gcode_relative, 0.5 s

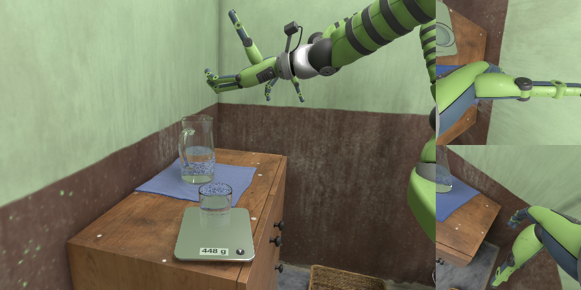R 608 -391 235, 0 0 -100, 100 0 0, 118, tips 15 -28 141, 23 111 144, 6 111 144. L 716 153 400, 82 -53 22, -52 -52 67, 85, tips 123 9 93, 23 -91 144, 6 -92 144. Camera 485 935 421, 29 -91 -29, -95 -30 1

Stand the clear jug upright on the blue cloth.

T1 G91 G1 X0.3 Y0.0 Z-0.2
T2 G91 G1 X-3.3 Y-3.4 Z17.7 A0.1 B1.3 C0.1 S85.8
T2 M100 (thumb) 0.0 0.1 0.0
